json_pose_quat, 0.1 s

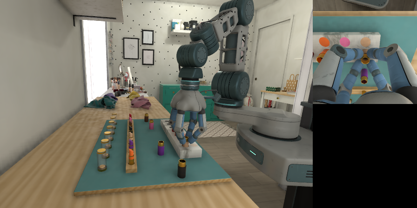R 391 78 70, 1 0 -100, 54 84 1, 18, tips 0 -18 157, 19 0 157, 0 19 158, -18 0 158. Base. Camera 466 597 282, 5 -98 -20, -100 -5 2
{"arm": {"position": [0.391, 0.078, 0.070], "rotation": [0.007, 0.283, 0.959, 0.002], "gripper": 0.018, "thumb": [0.000, -0.018, 0.157], "index": [0.019, 0.000, 0.157], "middle": [0.000, 0.019, 0.158], "ring": [-0.018, 0.000, 0.158]}, "base": [0.000, 0.000, 0.000]}

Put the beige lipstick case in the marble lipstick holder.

{"arm": {"position": [0.391, 0.079, 0.070], "rotation": [0.007, 0.282, 0.959, 0.001], "gripper": 0.040, "thumb": [0.000, -0.030, 0.157], "index": [0.031, 0.000, 0.157], "middle": [0.000, 0.030, 0.157], "ring": [-0.029, 0.000, 0.158]}}
